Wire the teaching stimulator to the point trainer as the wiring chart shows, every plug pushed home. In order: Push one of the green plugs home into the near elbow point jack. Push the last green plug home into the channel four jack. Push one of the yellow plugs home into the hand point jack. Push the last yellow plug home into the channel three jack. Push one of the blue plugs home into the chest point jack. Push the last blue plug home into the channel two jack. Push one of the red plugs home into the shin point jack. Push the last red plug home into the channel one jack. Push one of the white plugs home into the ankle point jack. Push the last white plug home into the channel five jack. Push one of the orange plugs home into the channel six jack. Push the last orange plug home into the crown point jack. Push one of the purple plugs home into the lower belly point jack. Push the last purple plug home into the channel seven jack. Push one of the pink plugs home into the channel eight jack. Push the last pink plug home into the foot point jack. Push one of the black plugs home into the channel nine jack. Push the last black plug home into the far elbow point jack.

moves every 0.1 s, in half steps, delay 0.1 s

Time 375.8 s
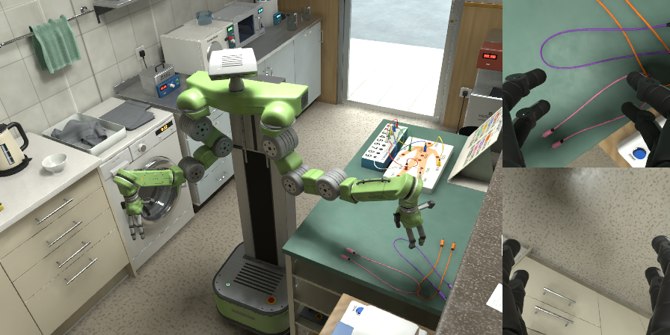C535 R354821619505600500500500400126t518426647i518574647m482574647r482426647e411781662 L617785539517597517519514403080t518548647i518452646m482452646r482548646e555753579

hold
hold
L504478502500494498500t500499500i500502500m500502500r500498500
L510458504498486496500t500494497i500507496m500507496r500493496
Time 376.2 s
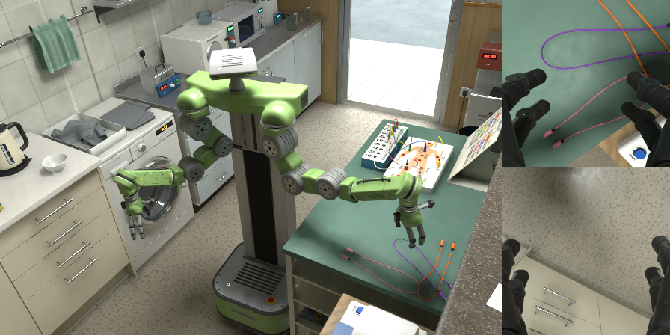C535 R354821619505600501500501400126t518426647i518574647m482574647r482426647e411781661 L618781539518597518523514404078t518547646i518453646m482453646r482547646e555751578

L512466505496476494500t500489491i500512488m500512488r500487488
L510484502494468494500t500489488i500513485m500513485r500487485
L510494500494464492500t500488488i500512489m500511489r500489489
L510498502495464490500t500491492i500511494m500511494r500490494
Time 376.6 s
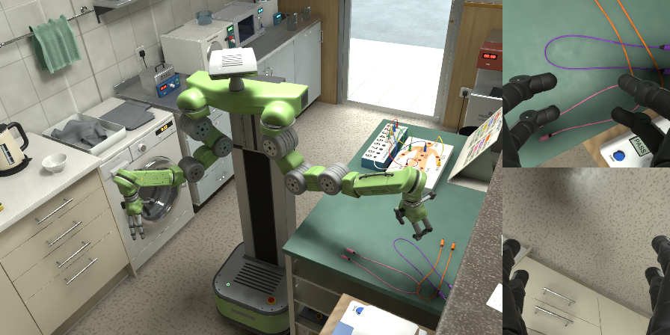C535 R354821619505600500500500400126t518426647i518574647m482574647r482426647e411781661 L620778539518597519543509410050t518534635i518468632m482468632r482532632e557746578

L510500502495464490500i500511498m500511498r500490498
L512500503492464492500t500497498i500506499m500506499r500494499
L512500503492464492500t500496500i500505500m500505500r500495500
L514502503495464490500t500494500i500504500m500504500r500495500
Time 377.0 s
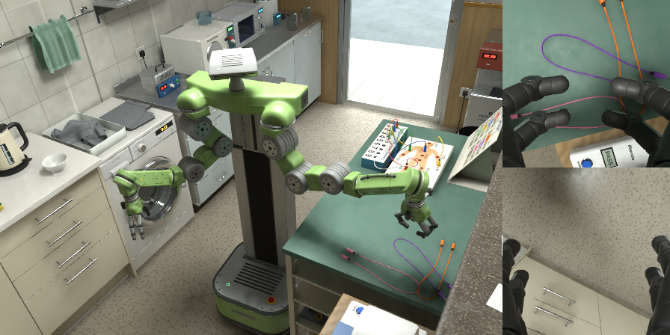C535 R354821619505600500500500400126t518426647i518574647m482574647r482426647e411781661 L622779539520596519566501425034t518527630i518477630m482477630r482523630e558745577

L514504503495464490500t500493500
L514504503493466490500
L516504505493466490500t500497500
L516504505493464490500t500500499i500503499m500503499r500497499
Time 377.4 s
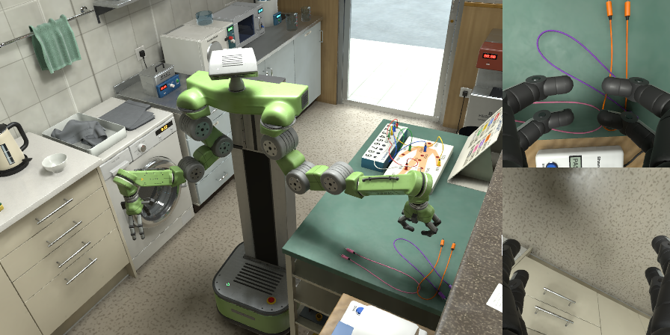C535 R354821619505600500500500400126t518426647i518574647m482574647r482426647e411781661 L627780540522595521586492449023t518520631i518481630m482481630r482519630e559745577

L516508505493464490500t500497498i500509497m500509497r500492497
L518508505493464490500t500501500i500501500m500501500r500499500
L518508507493464490500t500499501i500498501m500498501r500503501
L518508507493466490500
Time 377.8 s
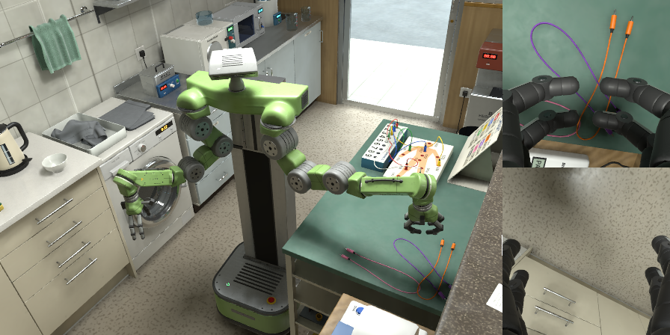C535 R354821619505600500500500400126t518426647i518574647m482574647r482426647e411781661 L630782540523595522595484473020t518520630i518484630m482484630r482516630e561745576

L518510507493466490500i500497501
L518510509493464490500e510514497
L518512509493464490500e512522497
L518512509493466488500e510516499
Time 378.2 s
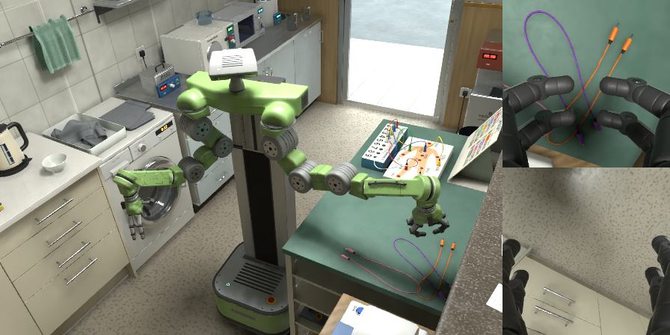C535 R354821619504600500500500400126t518426647i518574647m482574647r482426647e411782661 L634785541524594523597476500022t518519631i518481631m482482630r482519630e564747576

L520510509493466488500
L518510509493466490500
L517512511491466490500
L517512511493468488500
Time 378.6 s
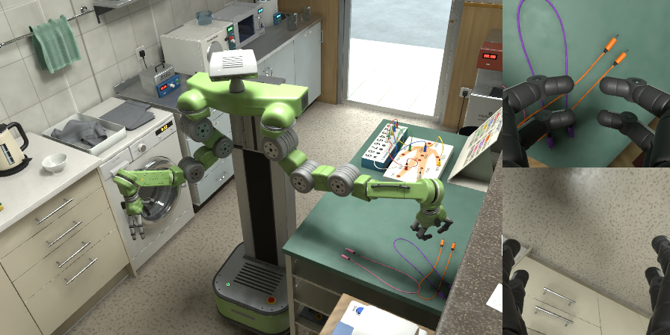C535 R354821619505600500500500400126t518426647i518574647m482574647r482426647e411782661 L639788543525594524591469527022t518519631i518481631m482482630r482519630e565748576

L510508506494480492500
hold
L500498502500500500500
hold
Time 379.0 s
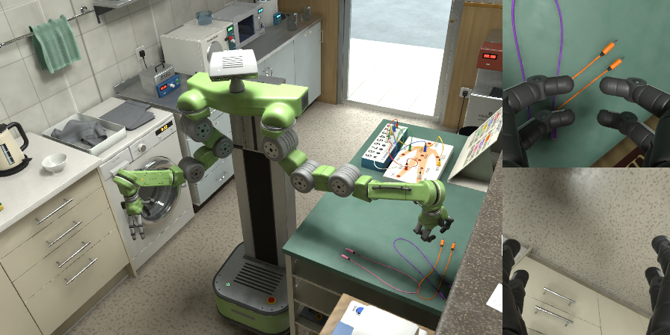C535 R354821619505600500500500400126t518426647i518574647m482574647r482426647e411782661 L640789543526593524587466536022t518519631i518481631m482482630r482519630e566748576

hold
L498498504
hold
L504500504498492498500
L512508509494476494500
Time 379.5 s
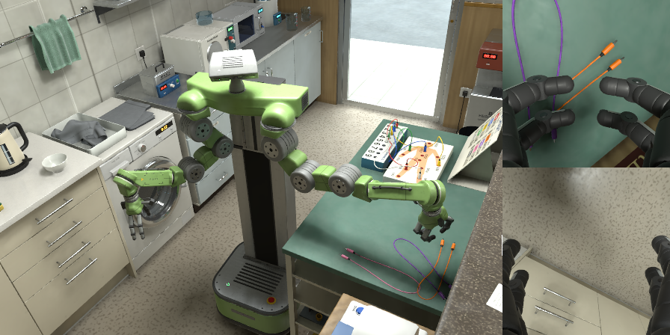C535 R354821619505600500500500400126t518426647i518574647m482574647r482426647e411782661 L640789543526593524587466536022t518519631i518481631m482482630r482519630e566748576

L515512511491468490500
L515514511491466488500
L517514511491464488500
L517514513491466488500
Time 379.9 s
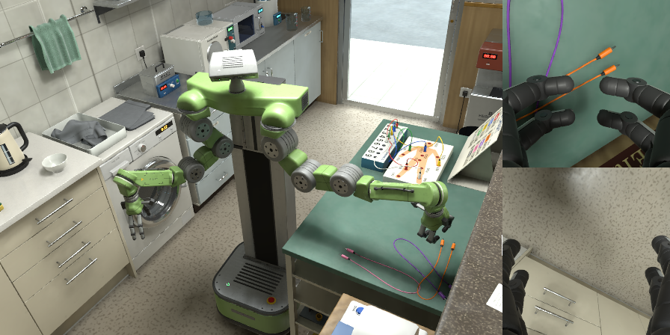C535 R354821619505600500500500400126t518426647i518574647m482574647r482426647e411782661 L644793545527593525570463561022t518519631i518481631m482482630r482519630e568748577

L515514513491466488500
L515514513491466488500
L515512513491466488500e508510500
Re500498500 L513512513491466488500e508522500
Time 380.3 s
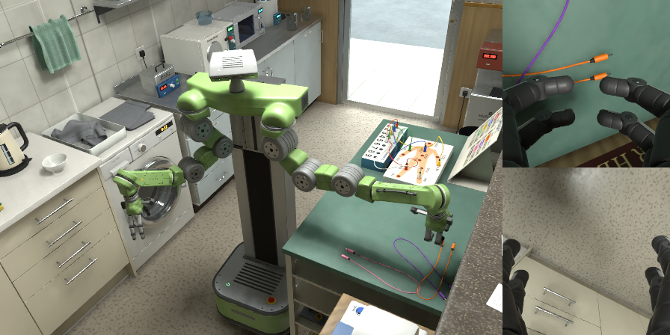C535 R354821619505600500500500400126t518426647i518574647m482574647r482426647e411782661 L648796547529592526551462577022t518519631i518481631m482482630r482519630e569750578

L511514511491466488500e508518502
L511514511491466488500e506508502
L511512513489466487500e506504504
L511512515489466487500e504506504
